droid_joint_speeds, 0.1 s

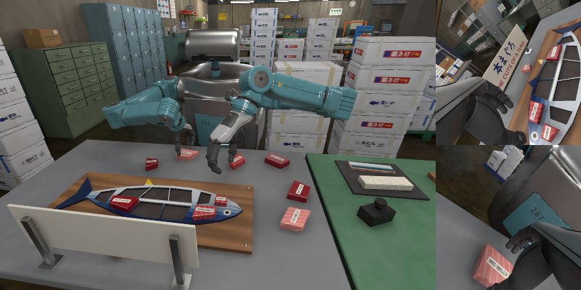R joints 96 20 -76 108 122 -102 -84, 349 -60 48, 0 0 -100, -100 1 0, 72, tips 15 2 125, 21 89 125, 4 90 125. L joints 120 52 -81 107 82 -76 37, 581 199 172, 1 0 -100, -94 34 -1, 45, tips 15 -16 124, 21 -77 126, 4 -77 126. Torso joints 152. Base. Camera 1042 372 492, -81 -33 -48, -37 93 -2

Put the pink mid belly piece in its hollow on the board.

[-0.14, 0.02, -0.09, 0.00, -0.18, 0.05, -0.08, 0.32, 0.000, 0.000, 0.000, 0.000, -0.033, 0.000, 0.000, -0.024, 0.000, 0.00, 0.00, 0.00, 0.01, 0.00, 0.00, 0.00, 0.53, 0.000, 0.000, 0.000, 0.000, 0.000, 0.000, 0.000, 0.000, 0.000, 0.000, 0.000, 0.000, 0.00]
